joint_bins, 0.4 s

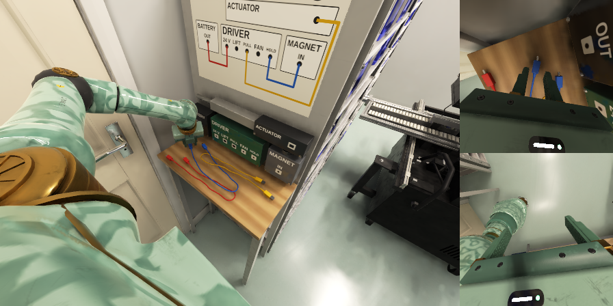R joints 25 145 -35 141 142 -61 28, 223 -412 260, 0 0 -100, 0 -100 0, 110. L joints 96 76 -122 93 82 -66 106, 430 559 37, 18 31 -93, 85 -53 -1, 31. Torso joints 392. Base. Head 41 45. Camera 108 53 552, 53 46 -71, 66 -75 0

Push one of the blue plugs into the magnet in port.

129 128 127 128 128 128 128 255 118 120 127 114 126 141 125 71 128 128 128 128 128 128
